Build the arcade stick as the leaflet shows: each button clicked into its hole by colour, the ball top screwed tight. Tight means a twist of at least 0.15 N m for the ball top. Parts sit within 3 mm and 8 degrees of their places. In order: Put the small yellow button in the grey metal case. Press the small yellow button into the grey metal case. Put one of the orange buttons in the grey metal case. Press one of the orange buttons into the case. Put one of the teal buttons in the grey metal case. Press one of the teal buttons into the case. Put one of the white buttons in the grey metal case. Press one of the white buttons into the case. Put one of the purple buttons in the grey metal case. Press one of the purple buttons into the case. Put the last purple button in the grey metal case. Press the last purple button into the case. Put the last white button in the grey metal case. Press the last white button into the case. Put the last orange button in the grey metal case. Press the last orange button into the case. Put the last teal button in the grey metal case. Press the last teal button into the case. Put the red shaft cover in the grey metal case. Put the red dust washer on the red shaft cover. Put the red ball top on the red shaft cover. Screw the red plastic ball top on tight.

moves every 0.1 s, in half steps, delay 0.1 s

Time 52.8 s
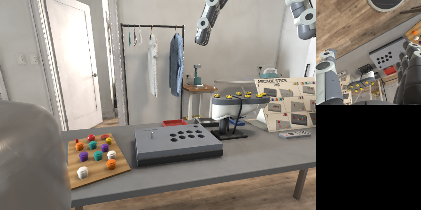C516 R545485336500600500407500538152t500408676i530590678m500590678r470590678e479385269

hold
Ri500503499r500503499
Ri500513494r500513494
Ri500520490r500520490
Ri500528483r500528483
Ri500521485r500521485
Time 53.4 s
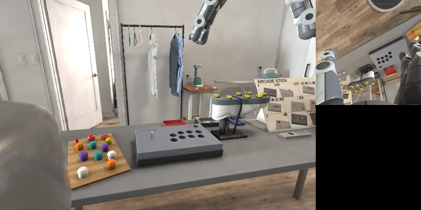C516 R545485336500600500407500538152t500408676i530606671m500590678r470606671e479385269

Ri500511491r500511491
Ri500505496r500505496
hold
Ri500505496r500505496
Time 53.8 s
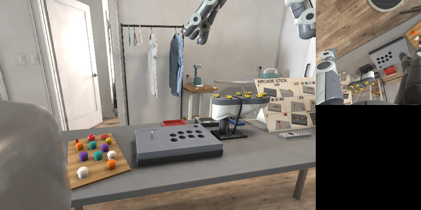C516 R545485336500600500407500538152t500407676i530619662m500590678r470619662e479385269

Ri500505496r500505496 B505500500
B518500500
B533500500
B541500500
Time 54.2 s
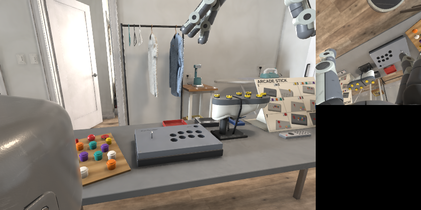C516 R547485340500600501407500538152t500407676i530623659m500590678r470623659e480385272

B540500500
B529500500
B513500500
hold
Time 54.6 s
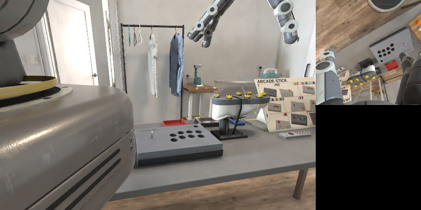C516 R553486355500600500407500538152t500407676i530623659m500590678r470623659e486385287

hold
hold
hold
hold
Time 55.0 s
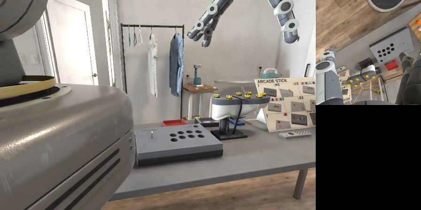C516 R553485354500600500407500538152t500407676i530623659m500590678r470623659e487385288

hold
hold
hold
R488508508500502500500t500508500m500492500
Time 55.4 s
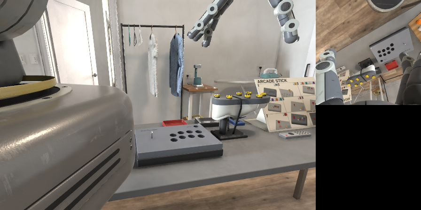C516 R553485354500600500407500538152t500407676i530623659m500590678r470623659e487385288

R473518514t500512500m500488500
R464524518500502500500t500511500m500489500
R460528521500504500500t500509499m500490499
R458530522500506500500t500507499m500489499
